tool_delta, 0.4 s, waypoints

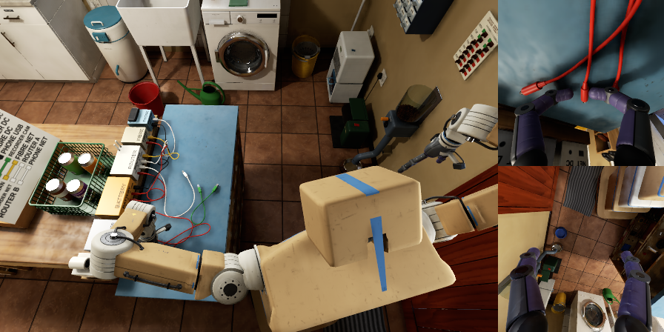R 577 811 435, 0 100 0, -97 0 -24, 126, tips 0 -74 146, 0 74 147. L -426 1075 206, -18 97 -17, 60 -3 -80, 21, tips 0 19 130, 0 -19 131. Base. Camera 1077, -3 88 48, 100 3 0

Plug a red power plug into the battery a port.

R500500500 L502500505503501499480t500490495i500514493 B500500500
